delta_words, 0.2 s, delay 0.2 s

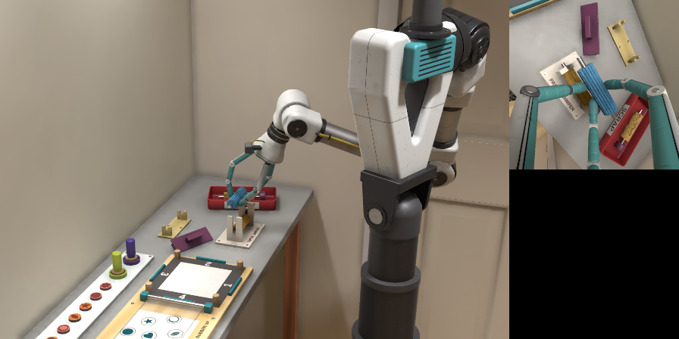R -33 793 1773, -45 88 14, -16 -23 96, 27, tips 0 -19 198, 21 12 199, -15 8 198. Base. Camera 898, 0 37 93, 100 -1 0

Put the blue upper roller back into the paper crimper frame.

R right 10 down 6 near 9 tipleft 1 close 15t500507498i486491496m510497497 B500500500
